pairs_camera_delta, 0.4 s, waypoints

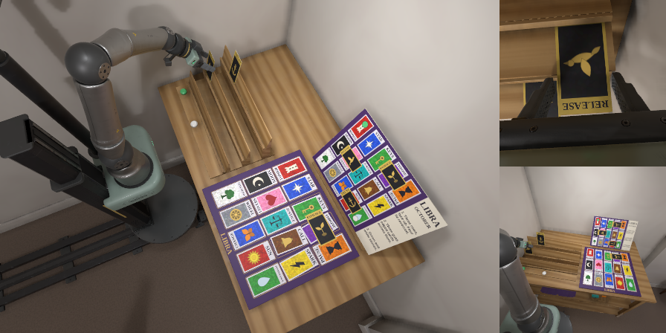R -171 -434 1174, 59 7 81, -38 -85 36, 72. Camera 1860, 0 -38 -92

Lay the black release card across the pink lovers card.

position x=+1 y=+0 z=+2 rotation rx=+0.0 ry=+0.0 rz=-0.1
